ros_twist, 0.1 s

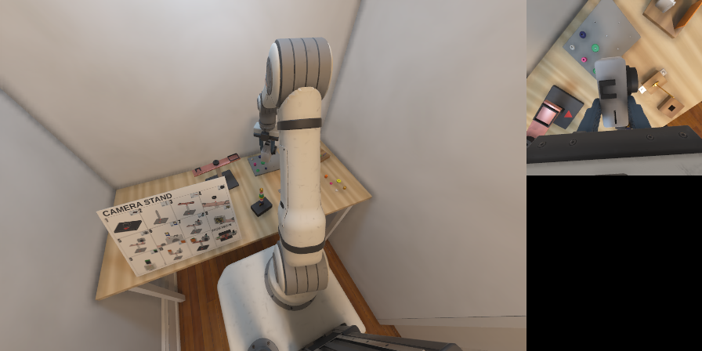R 568 -137 220, 0 -1 -100, -65 -76 0, 40. Base. Camera -5 120 774, 59 -25 -77, -38 -92 0

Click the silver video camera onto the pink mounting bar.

twist: {linear: {x: 0.090, y: 0.218, z: 0.072}, angular: {x: 0.06, y: -0.02, z: -0.93}}
gripper: {position: 0.030}
cmd_vel: {linear: {x: 0.000, y: 0.000}, angular: {z: 0.00}}
